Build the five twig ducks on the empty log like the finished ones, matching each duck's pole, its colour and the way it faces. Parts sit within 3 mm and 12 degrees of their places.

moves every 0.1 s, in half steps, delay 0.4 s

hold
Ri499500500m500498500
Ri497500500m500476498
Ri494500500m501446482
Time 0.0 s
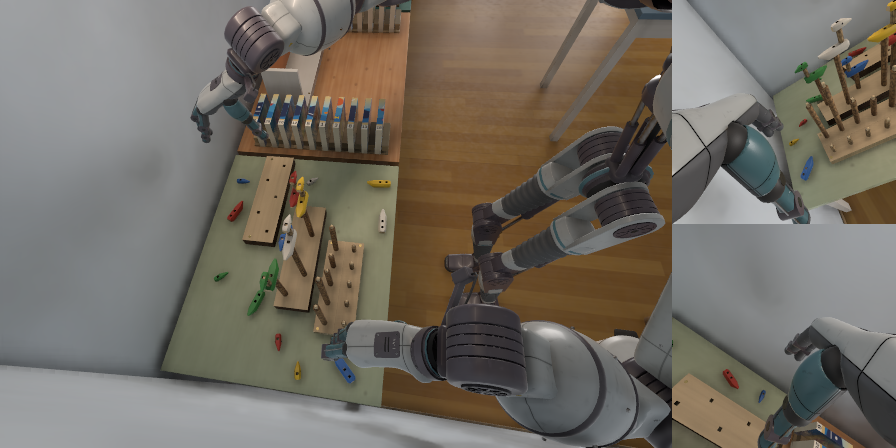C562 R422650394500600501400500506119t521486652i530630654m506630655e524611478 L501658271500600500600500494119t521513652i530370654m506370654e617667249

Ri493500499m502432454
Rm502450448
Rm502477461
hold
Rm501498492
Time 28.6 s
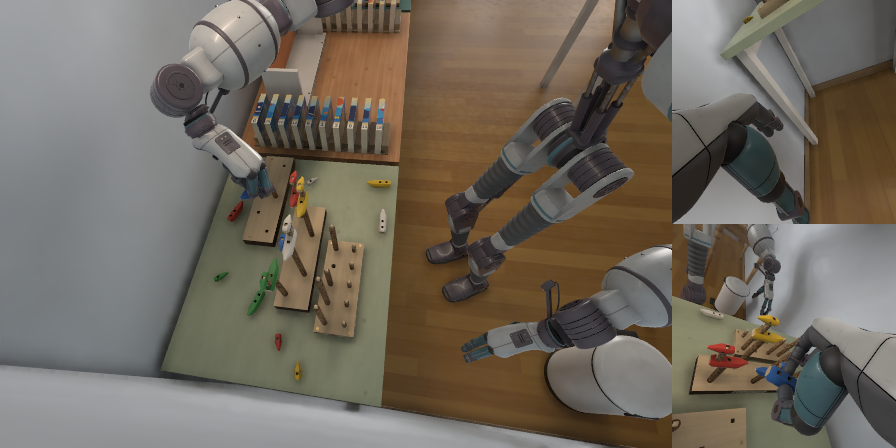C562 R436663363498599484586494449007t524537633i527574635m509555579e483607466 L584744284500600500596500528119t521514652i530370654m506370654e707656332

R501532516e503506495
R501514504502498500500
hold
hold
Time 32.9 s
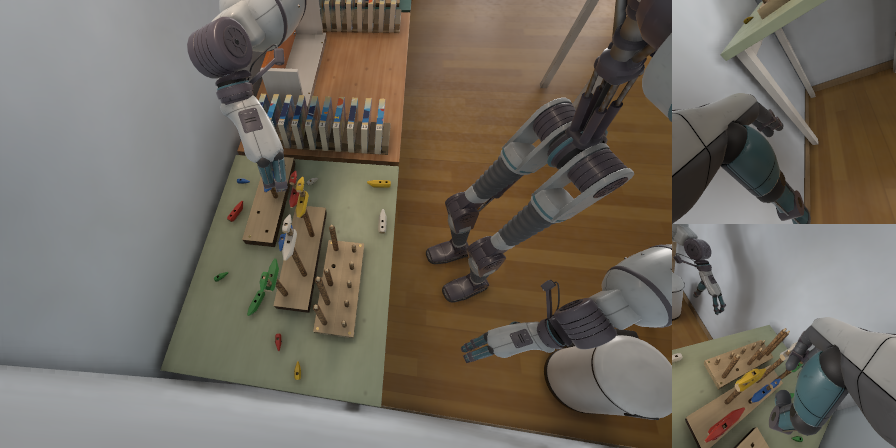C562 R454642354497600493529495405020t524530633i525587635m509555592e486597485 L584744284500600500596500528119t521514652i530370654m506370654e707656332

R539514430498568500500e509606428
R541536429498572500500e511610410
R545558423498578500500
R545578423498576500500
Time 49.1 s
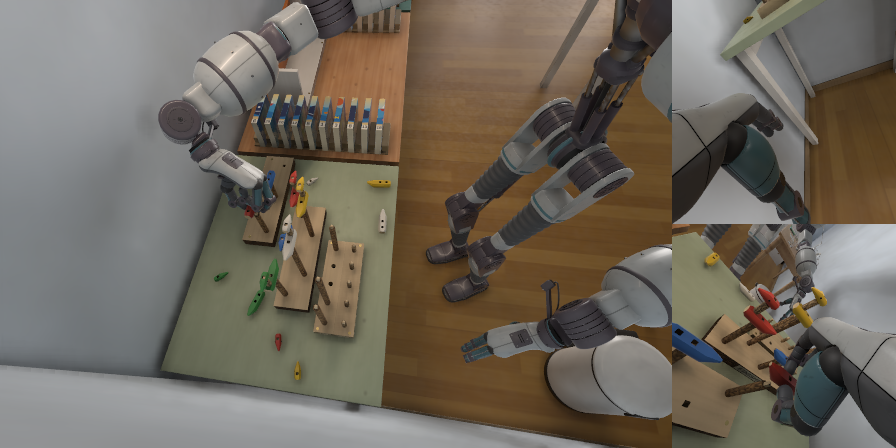C562 R430676354495591460596493472007t524537633i527575635m509556579e483613456 L584744284500600500596500528119t521514652i530370654m506370654e707656332

R500510500503494496500
R500512500505494497500
R500512498505494497500
R500512500
R500512502
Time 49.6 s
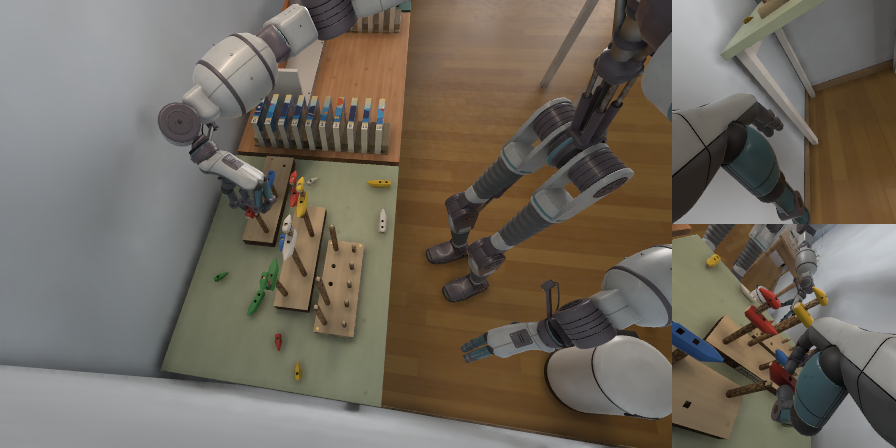C562 R430677354497592461596492474007t524537633i527575635m509556579e482613454 L584744284500600500596500528119t521514652i530370654m506370654e707656332

R500512500
R500512500
R500512500
R500512500
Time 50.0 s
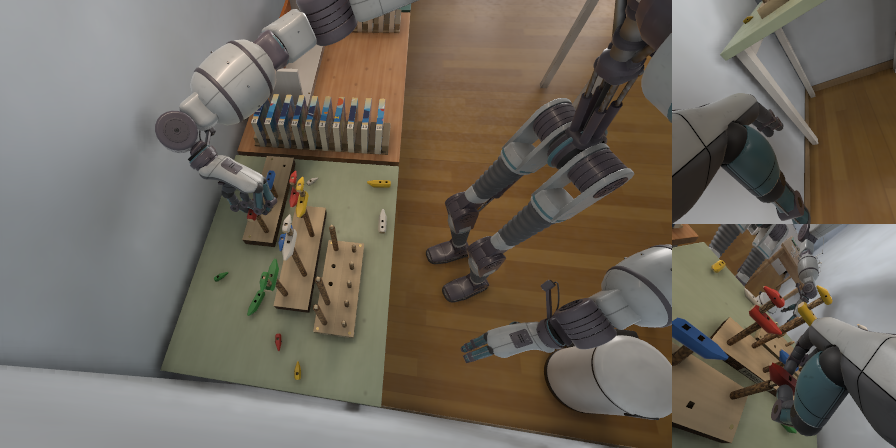C562 R431680354500593463597491477007t524537633i527575635m509556579e482613450 L584744284500600500596499528119t521514652i530370654m506370654e707656332

R500512498
R500508500
R500504500
R500500500
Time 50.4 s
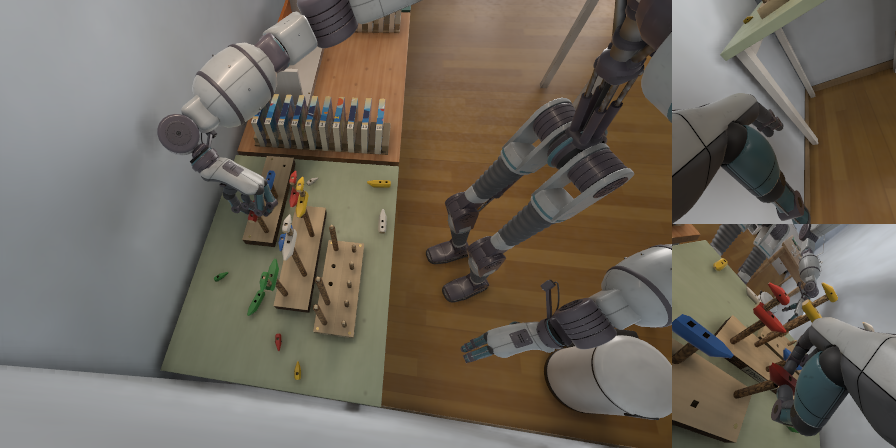C562 R431682354500593463597491477007t524537633i527575635m509556579e483614450 L584744284500600500596500528119t521514652i530370654m506370654e707656332

hold
hold
hold
hold
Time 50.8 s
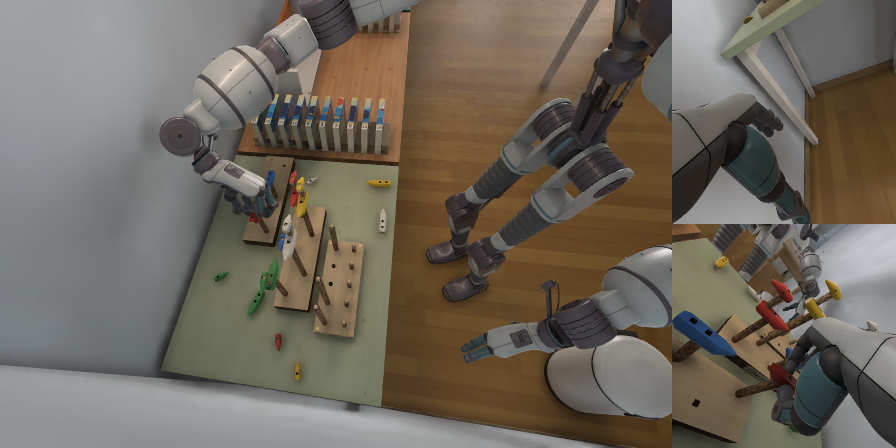C562 R431683354500593463597491477007t524537633i527575635m509556579e483615449 L584744284500600500596500528119t521514652i530370654m506370654e707656332

hold
R500500502t500505499i501493497
R500498502t500502500i500498499
Rt500499500i500501500
hold
Ri500501500
Rt500499500
R500492500t500496500i500503499
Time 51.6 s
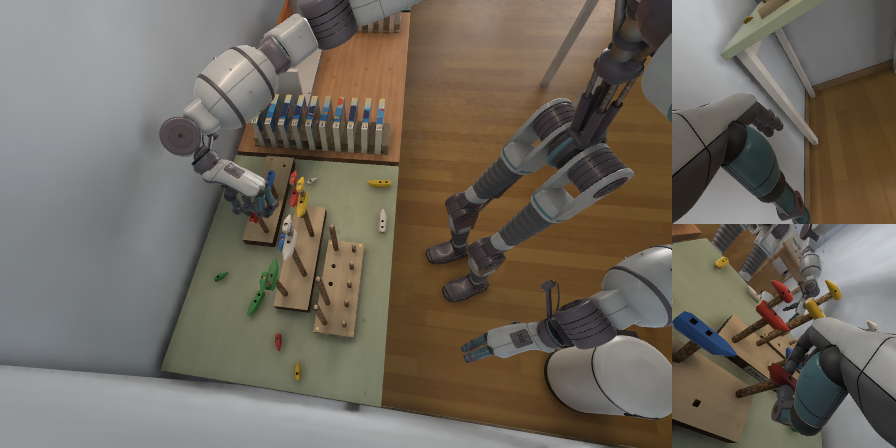C562 R431683354500593463597491477008t524536633i527575636m509556579e483615450 L584744284500600500596500527119t521514652i530370654m506370654e707656332

R500476500t500492501i499509499m500499504
R500446500m500499508
R505422497500504500500t500498500m500498509
R516402493502516498500t500502499m500500509e493466545
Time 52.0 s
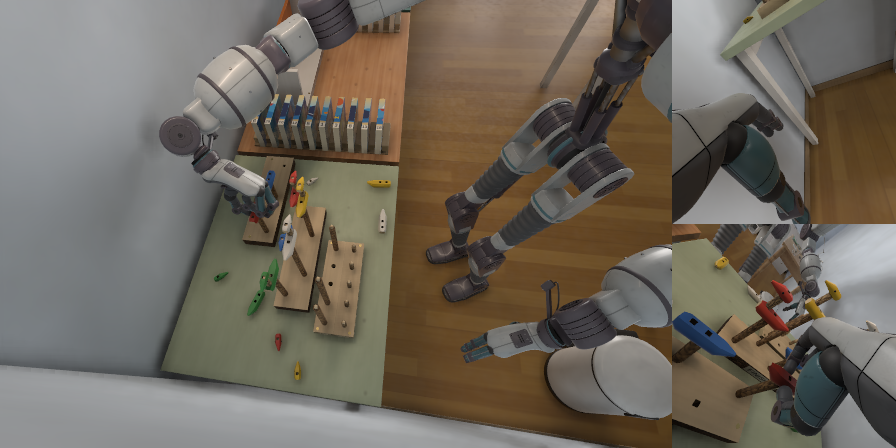C562 R431683354500593463597491477010t524536633i526577636m509556579e483615450 L584744284500600500596500528119t521514652i530370654m506370654e707656332

R533394487507530497500m500500506e497464565
R556392477509550496500t500502500m500501504e505468585
R574398468509568494500e509460594
R579418465510574492500m500500501e510456590
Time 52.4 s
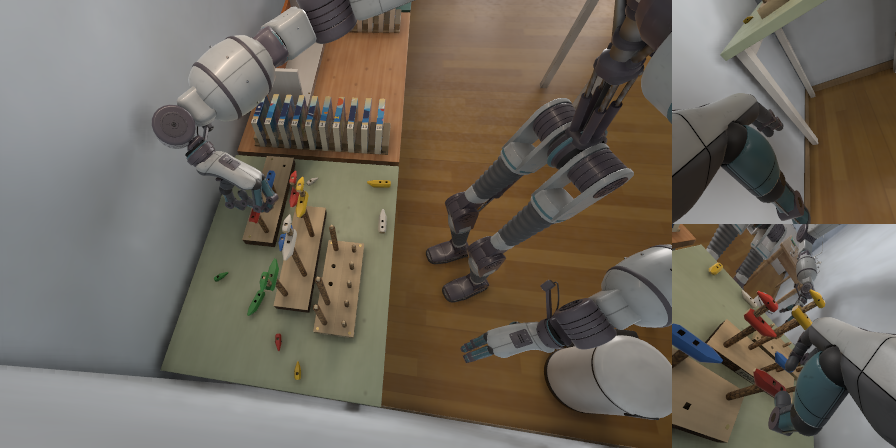C562 R431671354499593463596491475020t524529633i525585635m509554587e482610455 L583744284500600500596500528119t521514652i530370654m506370654e707656332

R579438465508574489500e510458571
R574464466504570489500e507470553
R566476467502564490500e506472540
R561494470502560488500
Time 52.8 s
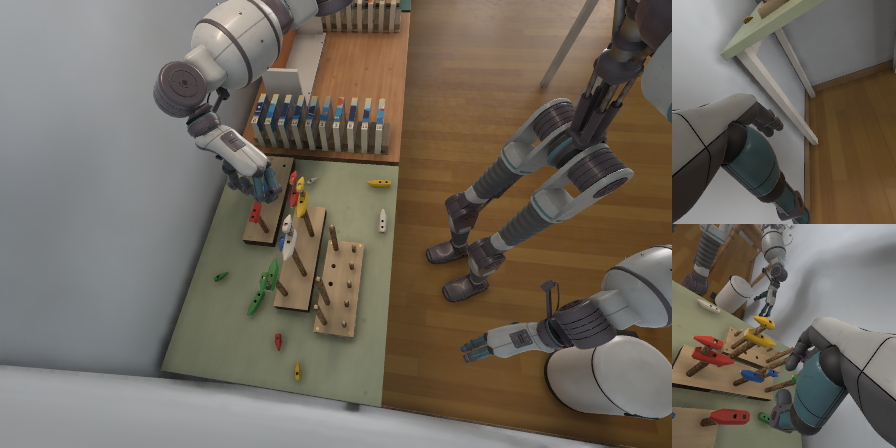C562 R442650349488596473579493439018t524531633i525586635m509554592e482601472 L583744284500600500596500527119t521514652i530370654m506370654e707656332

R559504471502560488500
R559514471502560490500e505516503
R561524472500560490500e512560490
R563538470498560489500e521602478
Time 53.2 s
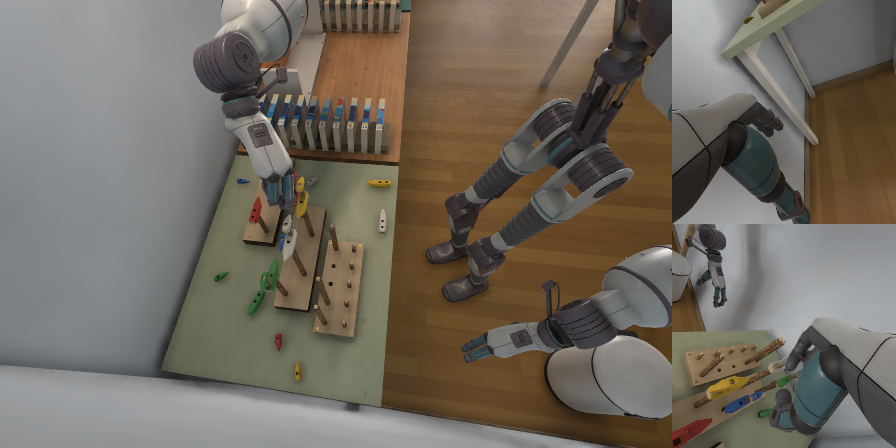C562 R455643343484597484546493411018t524531633i525586635m509554592e483596479 L584744284500600500596500527119t521514652i530370654m506370654e707656332

R563556470498564489500e525608468
R566572469498568489500e525604460
R568586467496572489500
R570604468494572489500
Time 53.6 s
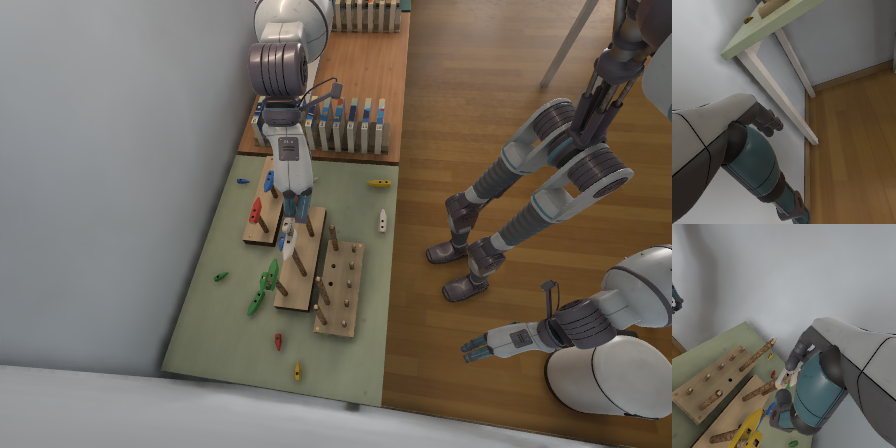C562 R469646337487599493499493400018t524531633i525586635m509554592e485604479 L584744284500600500596500528119t521514652i530370654m506370654e707656332

R556612475495558493500
R538614485496536497500e545586471
R518614493498518500500e539562490
R504614499e536550501
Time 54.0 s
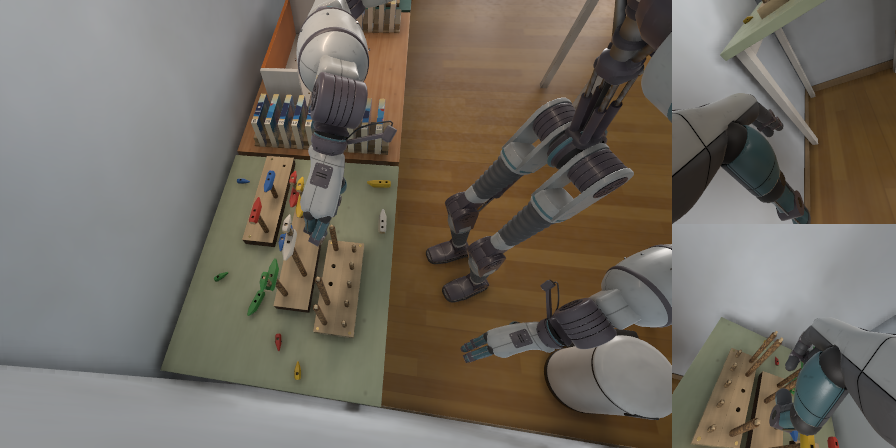C562 R483661331494600496452493413018t524531633i525586635m509554592e492626469 L584744284501600500596499527119t521514652i530370654m506370654e707656332

R500602500e532540503
R502590500e528532504
R502562500
R500536500
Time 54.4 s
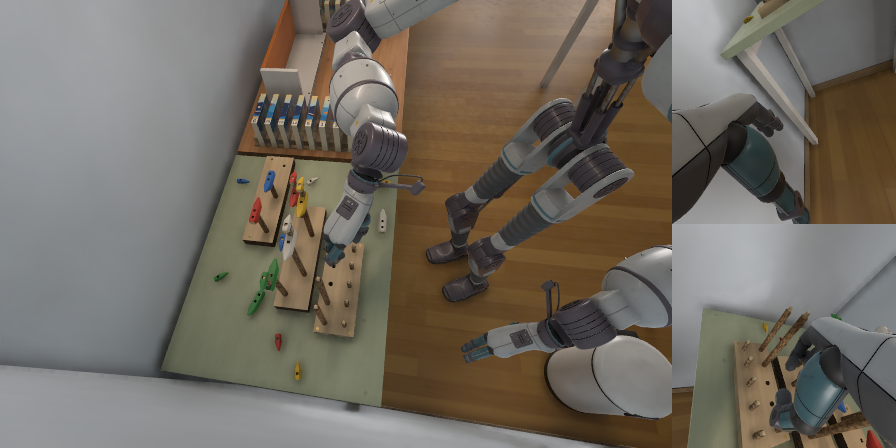C562 R490684328496600494432493427018t524531633i525586635m509554592e500641466 L584744284500600500596499527119t521514652i530370654m506370654e707656332

R500512500500500500500
R500504500
R500500500
hold
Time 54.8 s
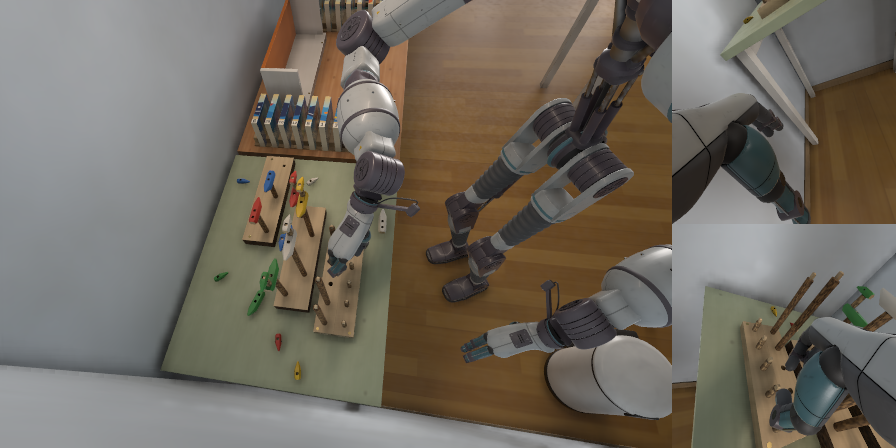C562 R490699328495600494432493427018t524531633i525586635m509554593e504646466 L584744284500600500596500528119t521514652i530370654m506370654e707656332

Ri500499500
R500508500t500504500i500496500
R500520500i500495500
R500530500t500504500
R500532500i500495500
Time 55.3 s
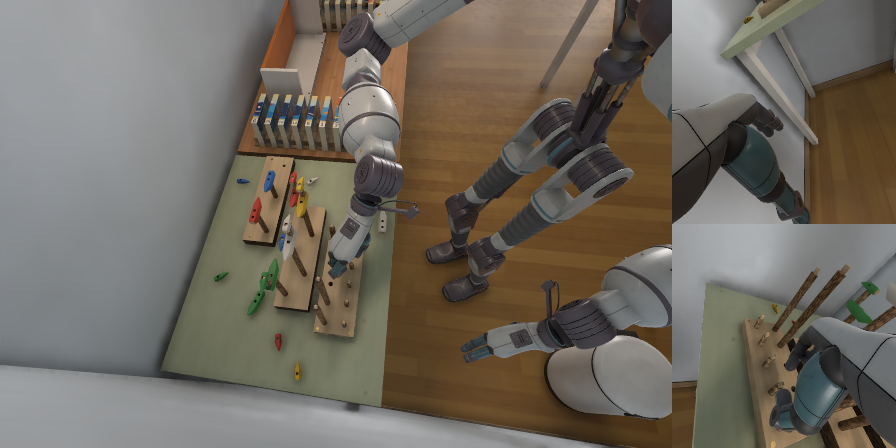C562 R490700328496600495432493427018t524532633i525585635m509554592e504646466 L584744284500600500596500528119t521514652i530370654m506370654e707656332

R500526500t500502500i500495500
R500518500
R500506500500500500500t500502500i500495500
Rt500503500i501495500
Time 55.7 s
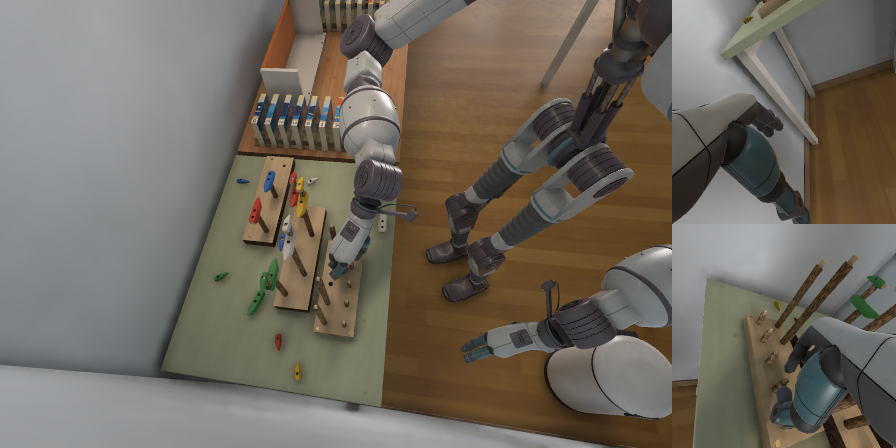C562 R490705328496600495432493427012t524535633i526581635m509554592e506648466 L584744284500600500596499528119t521514652i530370654m506370654e707656332

hold
Rt500504500i501495500
Rt500504500i500495500
Rt500504500
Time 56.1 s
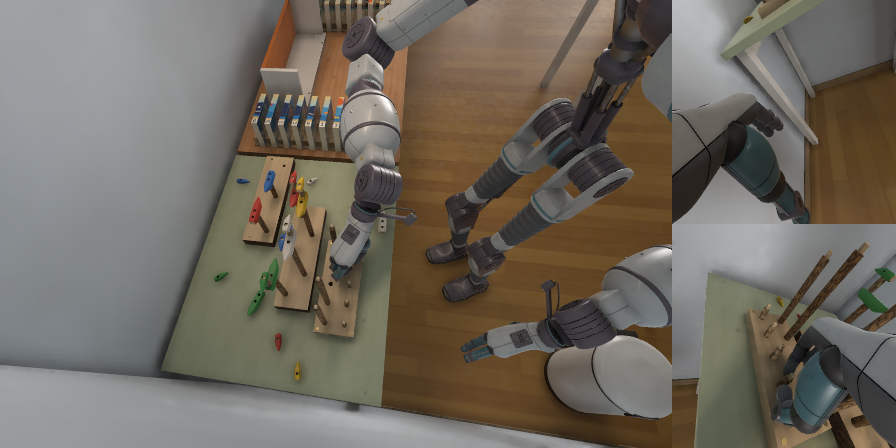C562 R490708328496600495432493427006t524538633i527575635m509554592e507649466 L584744284500600500596500528119t521514652i530370654m506370654e707656332

Rt500500499i500500499
Rt501502498i501498498m500500498
R498502500t501504497i501496497m500499496
hold
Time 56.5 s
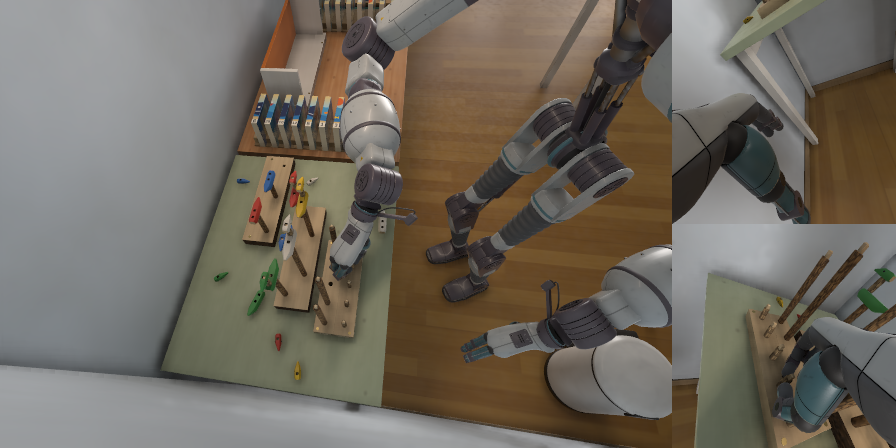C562 R490708328496600495432493427001t524541634i527570636m509554592e507649466 L584744284500600500596500528119t521514652i530370654m506370654e707656332

R500500500t500506498i500495498m500500496
Rm500500496
Rm500500496
Ri501495498m500500496
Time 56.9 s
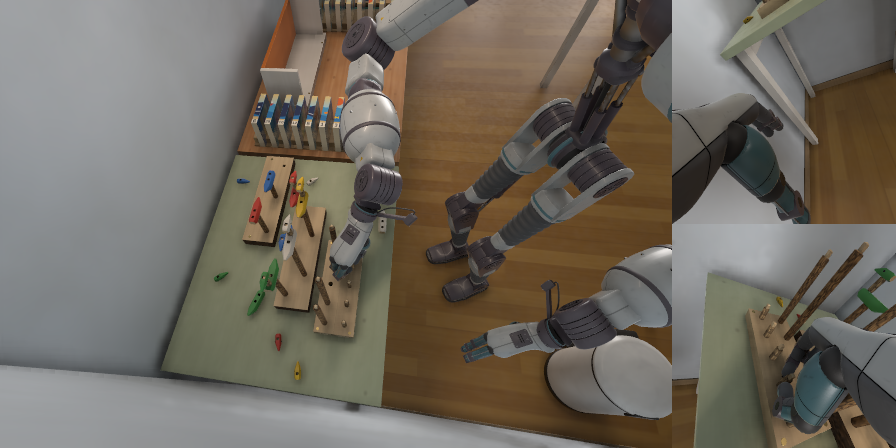C562 R490708328496600495432493427000t524541633i528570635m509554590e507649466 L584744284500600500596500528119t521514652i530370654m506370654e707656332

R500496500m500500496
R500486500
R507462508m500500497e486482507
R517436518e482474517
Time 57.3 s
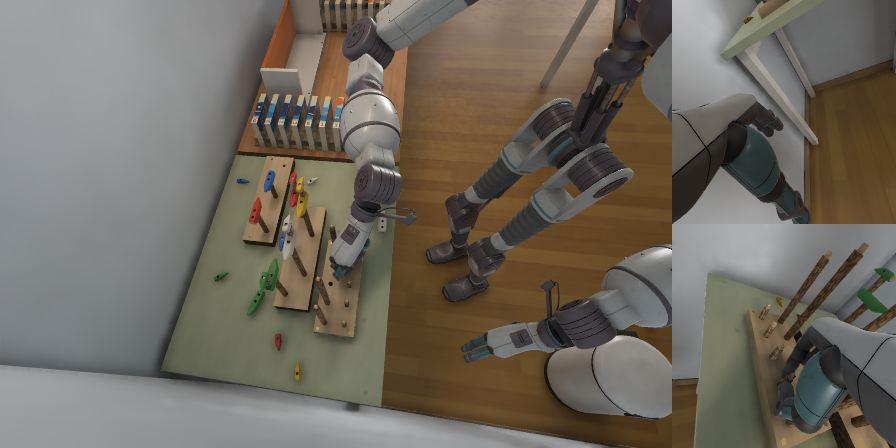C562 R490708328496600495432493427000t523542633i527570635m509554585e507649466 L584744284500600500596500528119t521514652i530370654m506370654e707656332

R536412544m500501498e488470540
R555400571e494468560
R559392590e496458577
R551390597t502505499m500501499e497450581
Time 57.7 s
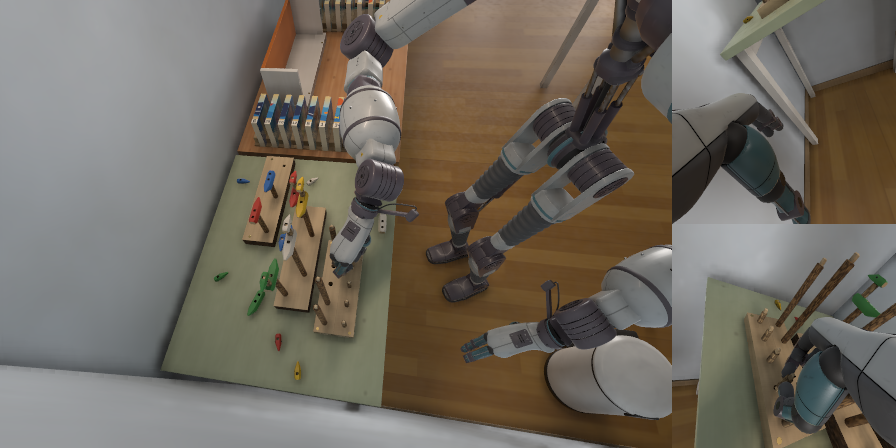C562 R491701330495600495432493427000t523542633i527570635m509554581e505646468 L584744284500600500596500528119t521514652i530370654m506370654e707656332

R529392598e497438583
R509400594e497430585
R484416589e501426586
R462440584e510428588
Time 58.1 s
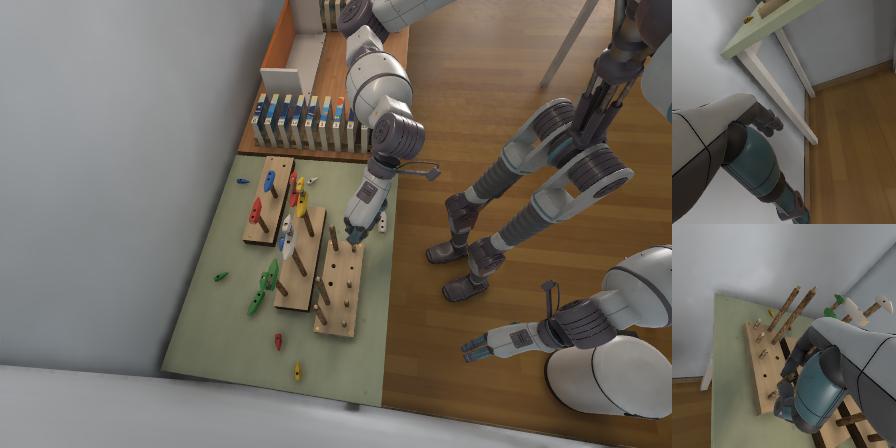C562 R501682344495600494432492427000t523542633i527569635m509555580e504641478 L584744284500600500596500528119t521514652i530370654m506370654e707656332

R436466581e520432588
R415484574e528436583
R390498569e526440571
R369508563e521448555
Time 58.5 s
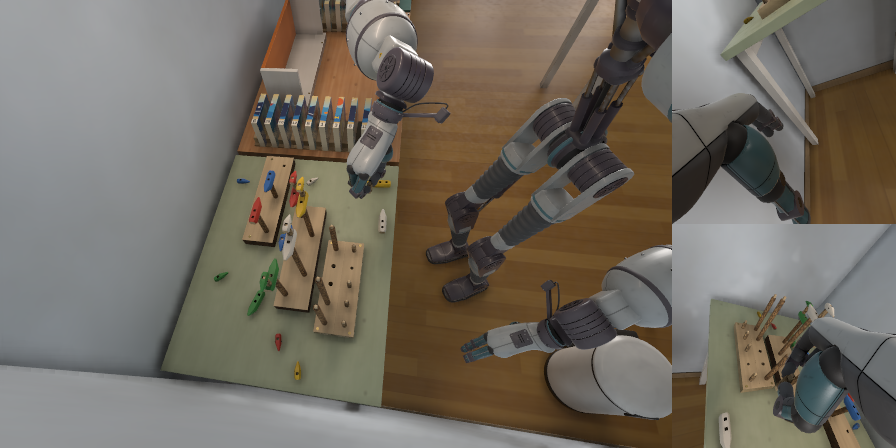C562 R501663362495600494432492427000t524542633i527570635m509555579e505628496 L584744284500600500596500527119t521514652i530370654m506370654e707656332

R343526557e513464535
R323546553e503480513
R321566544e491498492
R333574537e483510474
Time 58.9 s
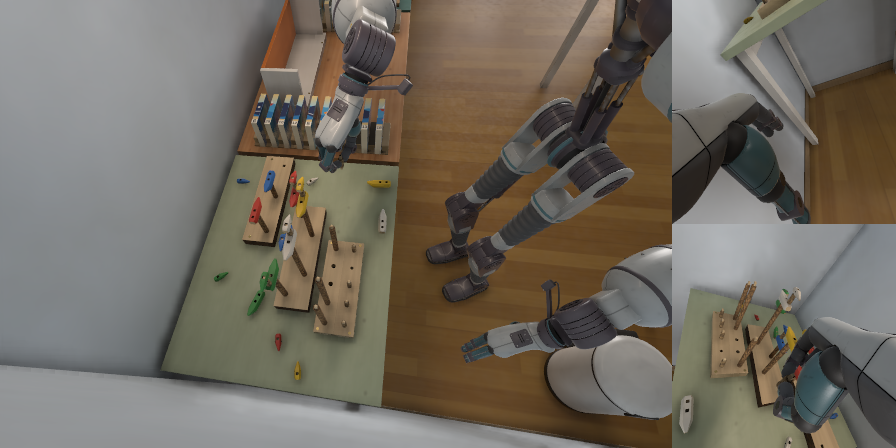C562 R479660379496600495432494427000t524542633i527570635m509555579e510612516 L584744284500600500596500527119t521514652i530370654m506370654e707656332

R379562524e483514474
R430538512
R475516503
hold
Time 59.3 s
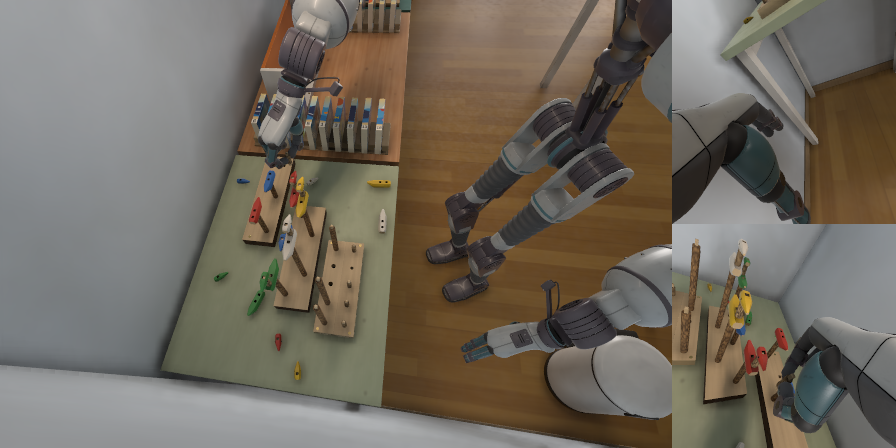C562 R443672389497600495432494427000t524542633i527570635m509555579e509610515 L584744284501600500596499528119t521514652i530370654m506370654e707656332

R502502498
hold
hold
hold
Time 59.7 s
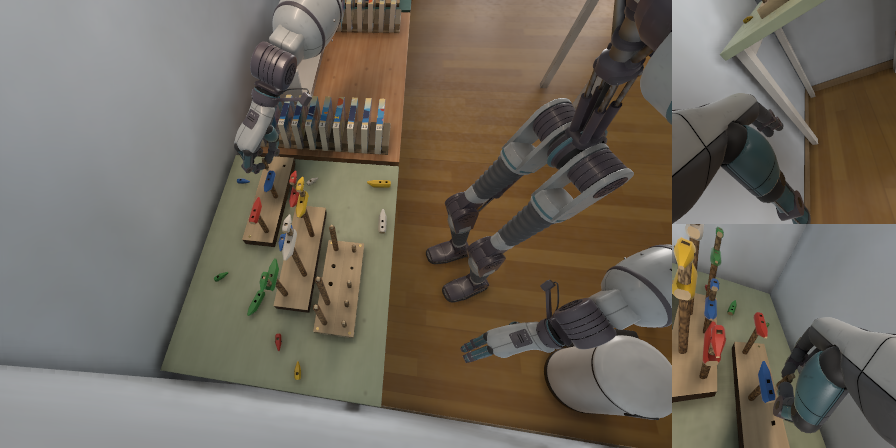C562 R434677390496600495432494427000t524542633i527570635m509555579e507611513 L584744284500600500596499528119t521514652i530370654m506370654e707656332

R502502500500502500500
R502506500500508500500
R502510500500514500500
R500512500502516500500
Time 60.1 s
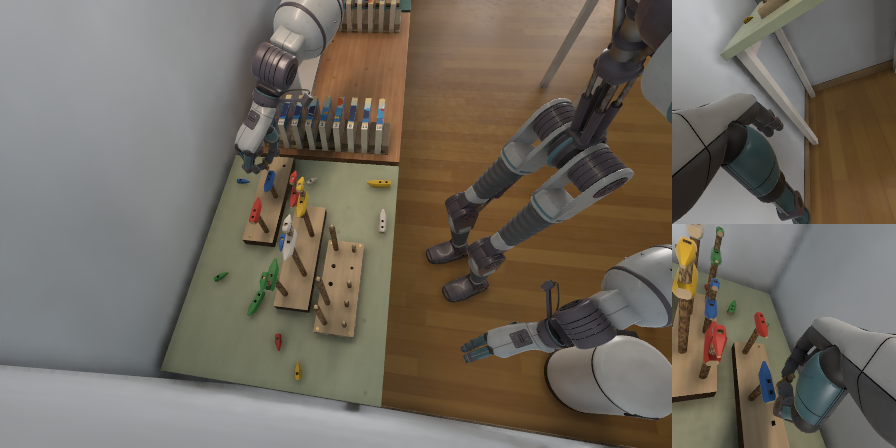C562 R434677390496600495432494427000t524542633i527570635m509555579e507612513 L584744284500600500596500528119t521514652i530370654m506370654e707656332

R500512500502516502500
R500512498502512502500
R502512500
R500510500
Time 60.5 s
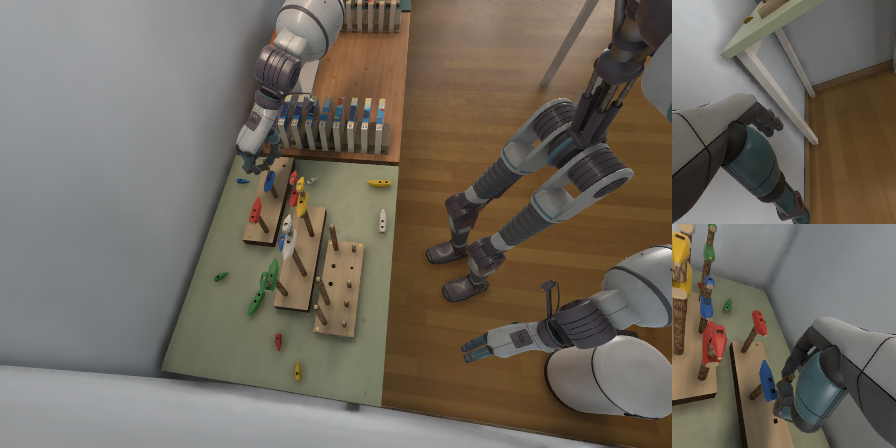C562 R434679390496600495427494431000t524542633i527570635m509555579e508613513 L584744284500600500596500528119t521514652i530370654m506370654e707656332

R500512500
R500514500
R500512500
R500508500
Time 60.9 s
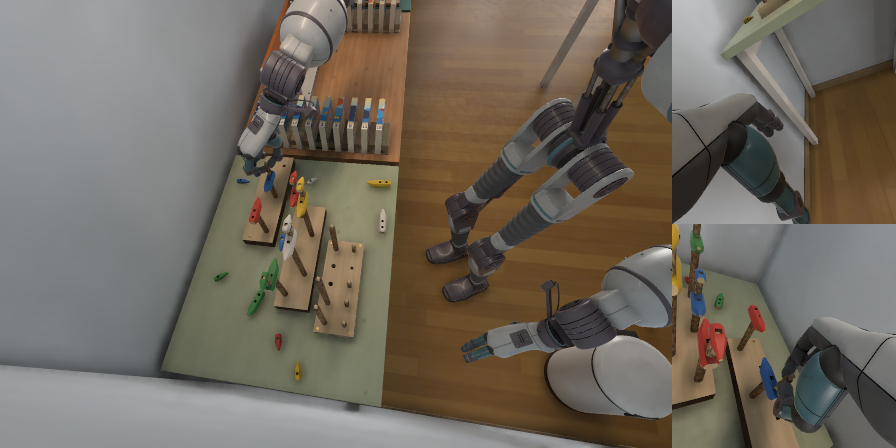C562 R434681391494600497423494436000t524542633i527570635m509555579e508616512 L584744284500600500596500527119t521514652i530370654m506370654e707656332

hold
hold
R500498500t501504498i501496498
Rt500501499i500499499
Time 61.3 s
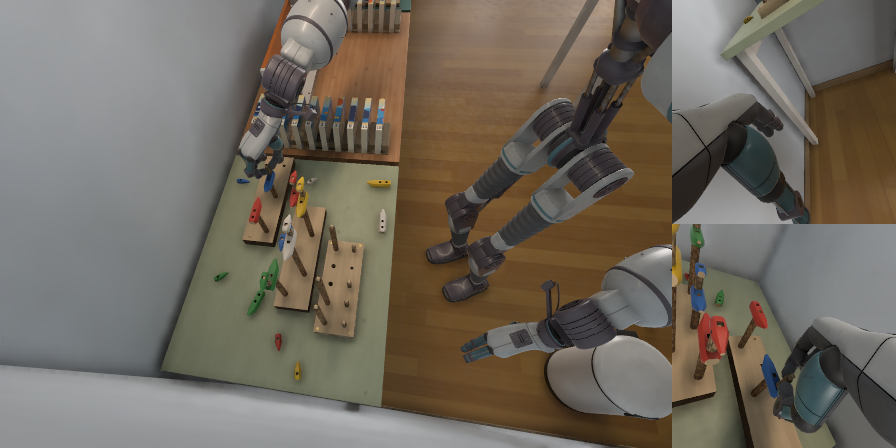C562 R434684390494600497423494436000t524542633i527570635m509555579e509617511 L584744284500600500596500528119t521514652i530370654m506370654e707656332

Rt500499500i500501500
hold
Rt500499500i500501500
R498502500500498500500t500499500i500501500
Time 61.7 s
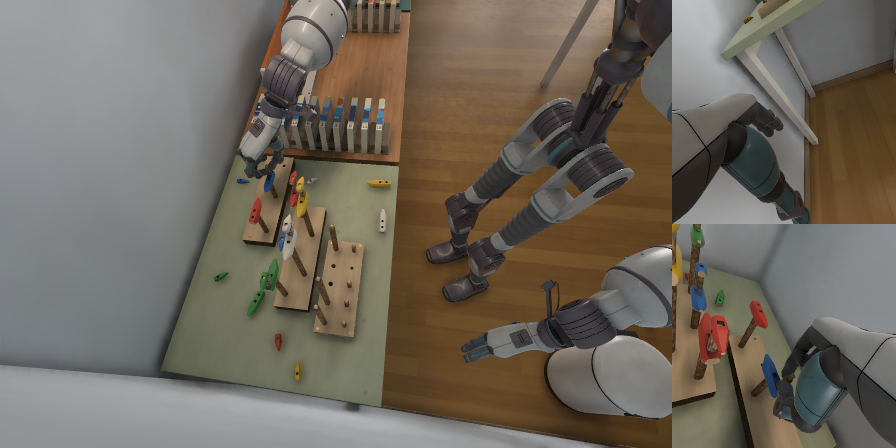C562 R434684390494600497423494436001t524542633i528570635m509555579e509617511 L584744284500600500596500528119t521514652i530370654m506370654e707656332

R491504504500494500500t500497500i499503500
R480508510504486503500t501492501i499509499m500499504
R455520519507470508500t500491500i498511500m500499508e484476497
R433536527510454512500t500491499i498512500m500498509e474462488
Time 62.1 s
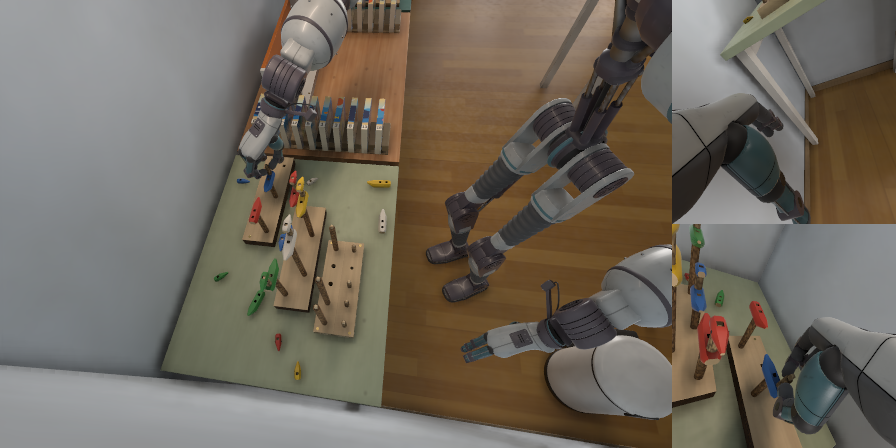C562 R434684390494600497423494436003t524540633i527571635m509555579e509617511 L584744284500600500596500528119t521514652i530370654m506370654e707656332

R426544534507452514500t500494499i499508500m500500508e473466484
R432546531505456513500t500498500m500500506
R441550529504460511500i500502500
R441546527503462513500m500500503
